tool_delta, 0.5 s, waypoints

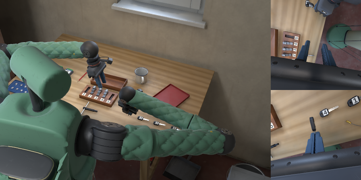R -20 1284 1227, 6 95 32, 86 12 -50, 1. L -168 1107 1269, 24 97 -10, -39 0 -92, 33. Camera 1378, 0 67 74, 100 -1 0

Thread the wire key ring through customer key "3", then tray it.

R557545494528505469499 L588506574500500500500
